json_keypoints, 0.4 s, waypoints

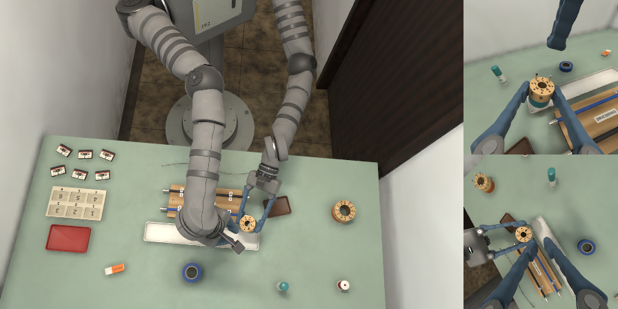R 717 -324 192, 18 28 -94, 52 -84 -15, 14. L 711 -248 113, 55 -69 -46, -83 -50 -25, 48. Camera 833 -430 1299, -27 20 -94, 52 85 3
{"right": {"points": [695.4, -358.4, 305.4, 708.2, -310.1, 195.0, 725.8, -338.7, 189.7]}, "left": {"points": [644.5, -164.7, 168.4, 682.9, -264.8, 104.8, 739.1, -231.1, 121.7]}}

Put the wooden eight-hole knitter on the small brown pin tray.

{"right": {"points": [696.0, -421.0, 354.4, 698.7, -356.6, 246.9, 736.2, -417.3, 235.7]}, "left": {"points": [633.1, -55.1, 138.0, 678.1, -160.0, 90.7, 724.8, -125.3, 94.1]}}
